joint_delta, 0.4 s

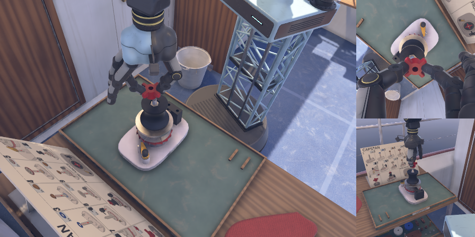R joints -30 30 -3 101 2 49 47, 646 304 251, -1 0 -100, 93 -36 -1, 23, tips 0 -25 175, 30 95 176, 0 21 177, -30 94 176. Torso joints 584. Camera 820 709 699, -34 -51 -79, -88 47 7

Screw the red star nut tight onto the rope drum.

R496497502514497489499485t500516494i500500500m500474489r500500500
